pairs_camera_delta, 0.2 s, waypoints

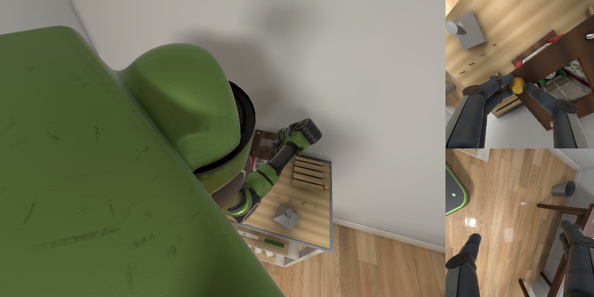R 405 717 578, 43 51 75, 90 -28 -33, 126, tips 0 -75 146, 12 74 147, -12 74 147. L 268 32 943, 2 61 79, -53 -66 53, 17, tips 0 16 144, 12 -19 147, -12 -17 146. Base. Head 68 55. Camera 998, 0 -58 -82

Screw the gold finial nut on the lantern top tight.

R: position x=+0 y=+0 z=+0 index index_x=+0 index_y=+0 index_z=+0 middle middle_x=+0 middle_y=+0 middle_z=+0 | L: position x=+2 y=-3 z=+0 rotation rx=+0.5 ry=+22.3 rz=+31.4 grip=-15 thumb thumb_x=+0 thumb_y=-6 thumb_z=-2 index index_x=+0 index_y=+7 index_z=-2 middle middle_x=+0 middle_y=+4 middle_z=-1 | base forward=+0 left=+0 turn_left=+0.0
